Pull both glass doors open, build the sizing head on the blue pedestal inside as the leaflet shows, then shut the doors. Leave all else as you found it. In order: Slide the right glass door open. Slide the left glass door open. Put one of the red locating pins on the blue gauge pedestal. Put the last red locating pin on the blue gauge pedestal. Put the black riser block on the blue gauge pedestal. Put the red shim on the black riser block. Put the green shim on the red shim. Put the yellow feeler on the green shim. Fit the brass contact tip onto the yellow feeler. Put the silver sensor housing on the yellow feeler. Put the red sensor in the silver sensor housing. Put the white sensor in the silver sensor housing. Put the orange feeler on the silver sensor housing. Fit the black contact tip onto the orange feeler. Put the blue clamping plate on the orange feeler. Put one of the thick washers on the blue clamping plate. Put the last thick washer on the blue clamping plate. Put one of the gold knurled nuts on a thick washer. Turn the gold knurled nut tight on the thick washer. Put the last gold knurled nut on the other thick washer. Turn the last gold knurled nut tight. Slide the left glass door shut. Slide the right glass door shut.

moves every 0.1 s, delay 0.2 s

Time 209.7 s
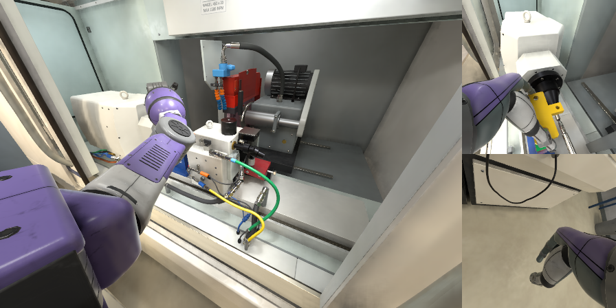C531 R583704181468588464590539516013t514527625i515567625m506543574r490540566e530604158 L429568432533585541589487456061t515507625i515405626m506455563r490457556e463543333 E537531

L500506500
L500505500
hold
hold
L500501499
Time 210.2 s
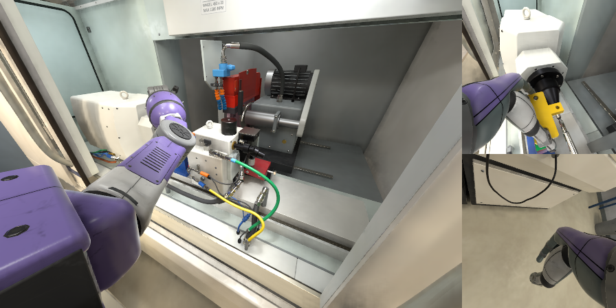C531 R583704181468588464590539516013t514527625i515567625m506543574r490540566e530604158 L429571432533585541589487456061t515507625i515405626m506455563r490457556e463545333 E537531

L500509499
L501519500
L501525500
L501526500
L501526499
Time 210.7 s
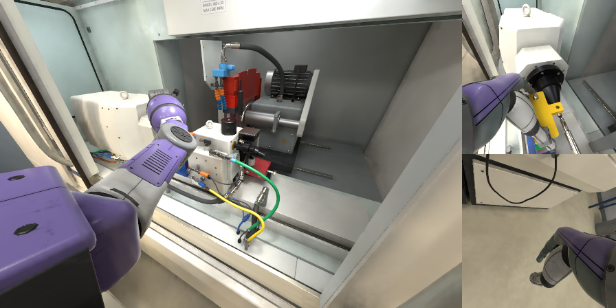C531 R583704181468588464590539516013t514527625i515567625m506543574r490540566e530604158 L429576432533585541589487456061t515506625i515404626m506455563r490457556e464549332 E537531

L501526499
L501523500500500501500
L501521500500500502500
L501515499500500504500
L501511499500500505500
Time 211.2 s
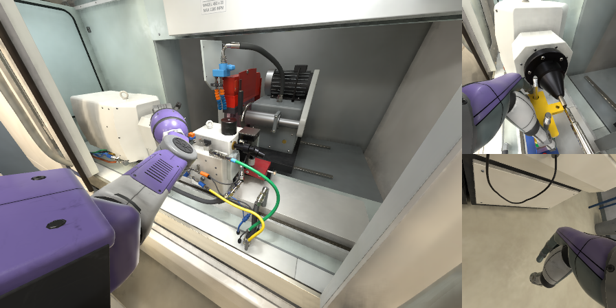C531 R583704181468588464590539516013t514527625i515567625m506543574r490540566e530604158 L429589432532585541589488456061t515506625i515404626m506455563r490457556e463555331 E537531

hold
L501501500
hold
Lt500484502i501517502
L501500500t500488502i501513502
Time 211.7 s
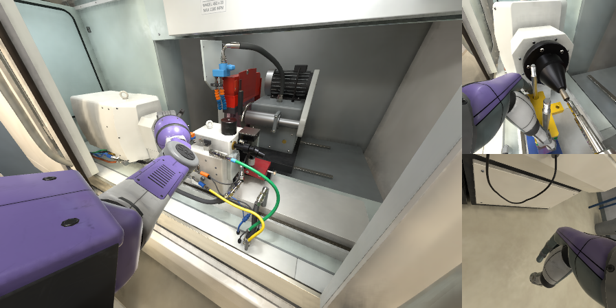C531 R583704181468588464590539516013t514527625i515567625m506543574r490540566e530604158 L429593432528587541589492456061t515505625i515404626m506455563r490457556e464557330 E537531

Lt500496501i500504501
L501501499t500501500i499500500
L501502499t500501500i499499500
Lt500502499i500499500
L499495497t500502499i500499500
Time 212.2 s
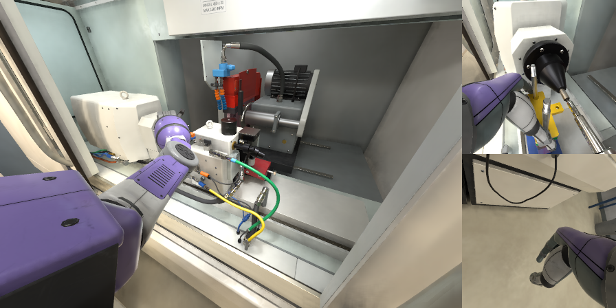C531 R583704181468588464590539516013t514527625i515567625m506543574r490540566e530604158 L429593432528587541589492456063t515506625i515402626m506455563r490457556e464558330 E537531

L497485493t500503499i500496499m500500502r500501501
L493471486t500503499i500495498m500501506r500502505
L490461480t500503499m500502507r500503507e516494501
L489453478t500502499i500498499m500501507r500502507e514487502
L490451481t500502500i500499500m500500505r500501505
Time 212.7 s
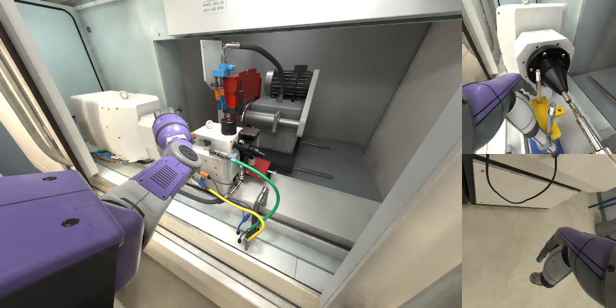C531 R583704181468588464590539516013t514527625i515567625m506543574r490540566e530604158 L427585427528587541589492456069t515510624i515396624m506456567r490458559e469557330 E537531

L492449486m500500504
L494454491m500500502
L497461495m500500501r500500501
L498470496
L499482498
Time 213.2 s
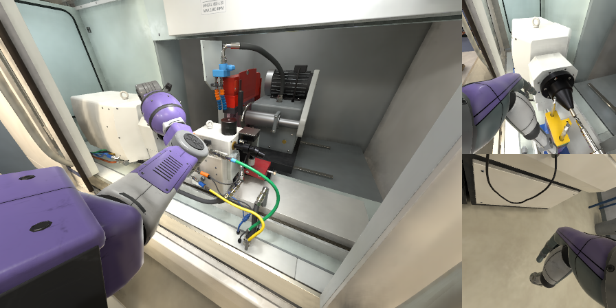C531 R583704181468588464590539516013t514527625i515567625m506543574r490540566e530604159 L423562420528587541589492456072t515512623i515394624m506457574r490460565e470547332 E537531

hold
hold
hold
hold
hold
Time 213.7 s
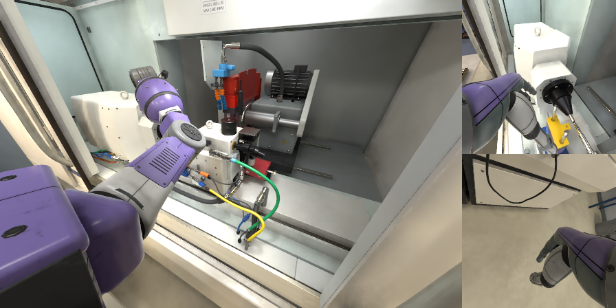C531 R583704181468588464590539516013t514527625i515567625m506543574r490540566e530604158 L423555419528587541589492456072t515512623i515394624m506457574r490460566e470544333 E537531

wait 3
L489501489499498501500t500495501i500505501
L478502476498495501500t500488502i500512502
L467503464497493502500t500484501i500516501
L463504460496493502500t500487500i500514500
L460505457495492502500t500490500i500512500
L459506457495492502500t500489500i500512500
L461507458495491502500t500486500i500513500
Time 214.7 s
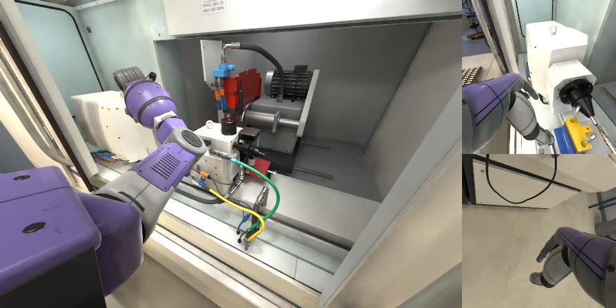C531 R583704181468588464590539516013t514527625i515567625m506543574r490540566e530604159 L409557405522589540593493465045t515495624i515413625m506457574r490460566e468551332 E537531

L460507458495491503500t500488500i500512500e488508499
L461508458495491503500t500490500i500512500
L461510458495490503500t500492500i500505500
L461513458494489503500t500492500i500505500
L462514459494488503500t501495499i501508499r500500499
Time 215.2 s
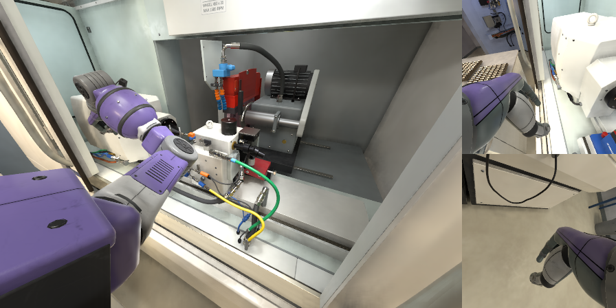C531 R583704181468588464590539516013t514527625i515567625m506543574r490540566e530604158 L388561382512593535598495481020t515479625i515431625m506457574r490460566e461556331 E537531

L463516460494488503500t500499500i500502500r500499500
L463519460494488503500t500497499i500503499r500499500
L463523460494488503500t501488497i501509497m500500498r500500498
L464524461494489503500t500499500i500501500m500500501r500501500
L465526462495491503500t500496499i500504499m500500499r500500499
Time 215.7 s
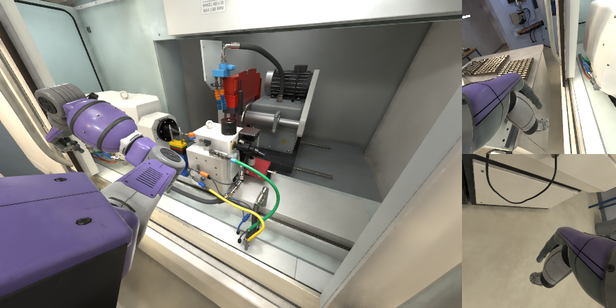C531 R583704181468588464590539516013t514527625i515567625m506543574r490540566e530604158 L368569361501596527600499502010t515472624i516436625m506457574r490459566e452562328 E537531

L465527463495492503500t499506502i498493502m500500502r500500502
L466528464496492502500i499495501r500500501
L466529463496492502500
L466530464496493502500
L467530465496494502500
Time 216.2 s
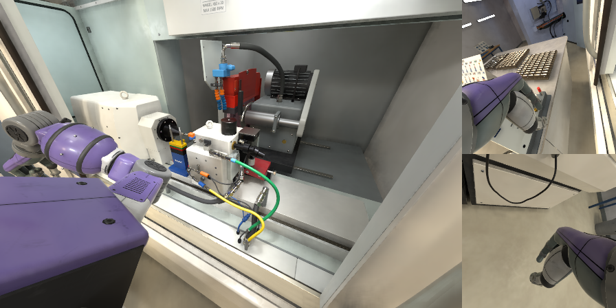C531 R583704181468588464590539516013t514527625i515567625m506543574r490540566e530604158 L350583341493598519598503518010t515471624i515436625m506457575r490460566e443569324 E537531

L468530466497494502500
L472527469498494502500
L477523475498495502500
L482518481498496502500
L490510490
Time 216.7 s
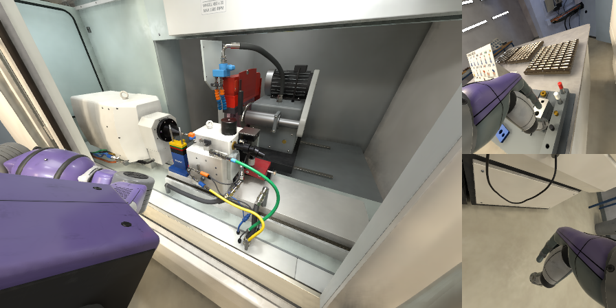C531 R583704181468588464590539516013t514527625i515567625m506543574r490540566e530604158 L334598324489599513596507528011t515472625i515435625m506457575r490460566e434573318 E537531

hold
L500500500
hold
L499502501
L496511509
L493520517499499500500
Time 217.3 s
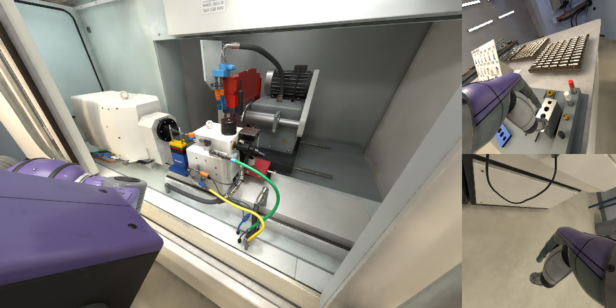C531 R583704181468588464590539516013t514527625i515567625m506543574r490540566e530604158 L330602320487599511595509530011t515472625i515435625m506457575r490460566e432573317 E537531

L491526521
L492525518
L494523513
L496519508
L498517503
